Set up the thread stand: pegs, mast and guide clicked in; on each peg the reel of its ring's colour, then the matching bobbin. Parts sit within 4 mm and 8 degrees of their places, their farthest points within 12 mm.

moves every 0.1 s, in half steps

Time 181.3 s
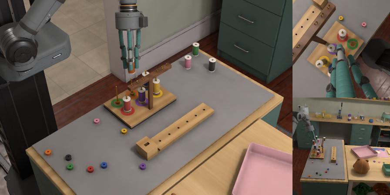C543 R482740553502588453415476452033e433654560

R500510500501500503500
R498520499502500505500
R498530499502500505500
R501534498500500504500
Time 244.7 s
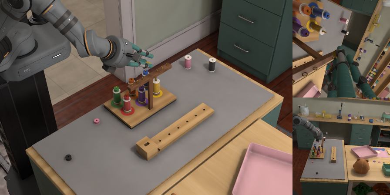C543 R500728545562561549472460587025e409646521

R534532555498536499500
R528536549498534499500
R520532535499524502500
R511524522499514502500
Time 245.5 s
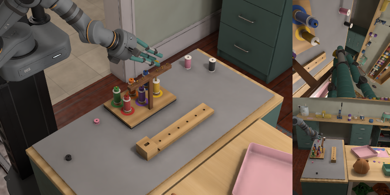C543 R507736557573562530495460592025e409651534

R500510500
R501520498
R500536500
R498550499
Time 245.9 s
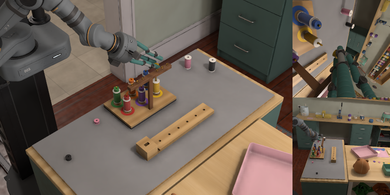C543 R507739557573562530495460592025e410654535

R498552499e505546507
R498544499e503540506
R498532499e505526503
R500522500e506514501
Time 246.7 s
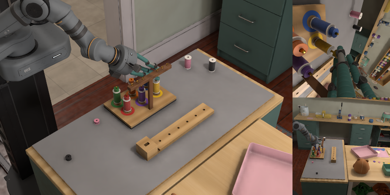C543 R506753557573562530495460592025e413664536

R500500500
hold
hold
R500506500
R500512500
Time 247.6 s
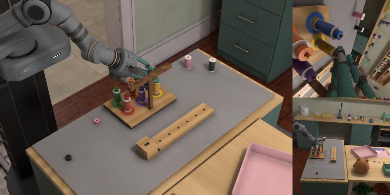C543 R506756557573562530495461592025e413666536

hold
hold
R500502500499500502510
R500502500500500500509
R500500500
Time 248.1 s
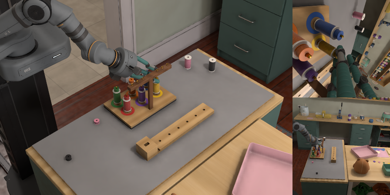C543 R506756557572562530495461592028e414666536

hold
hold
hold
R500490500
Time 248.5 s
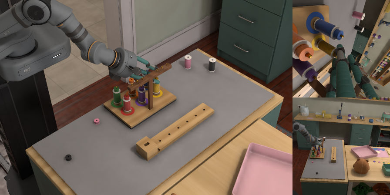C543 R506756557573562530495461592034e413666536

R500474500
R500454500
R501434498
R502424501
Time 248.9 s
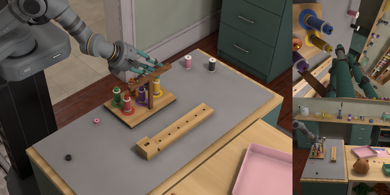C543 R506746557573561530495461592034e411659535

R502420501
R502420501
R500420500
R493428501
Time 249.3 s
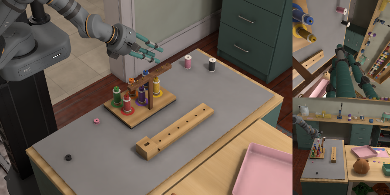C543 R506728557573562530495460592034e406646533

R485442503499500502536
R467474507
R451504510
R440526511
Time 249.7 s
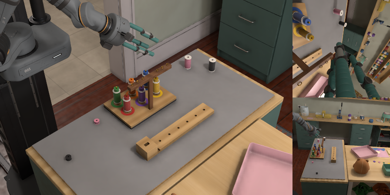C543 R499722558572562530496461592049e399640534

R440536511
R457532509
R474520506
R489512503
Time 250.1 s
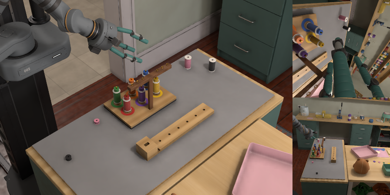C543 R490727560573562530496461592070e392642537

R497504501500500500500
R500500500
hold
hold
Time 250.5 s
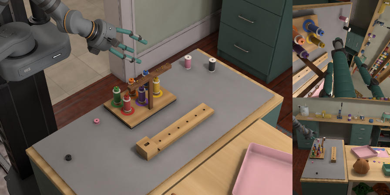C543 R489728560573562530496461592070e392643537

hold
hold
hold
hold
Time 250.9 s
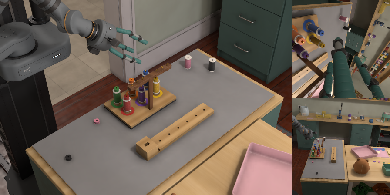C543 R489728560573562530496461592070e392643537

hold
hold
hold
hold
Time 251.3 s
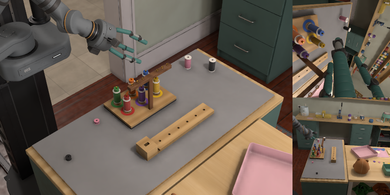C543 R489728560573562530496461592070e392643537

done
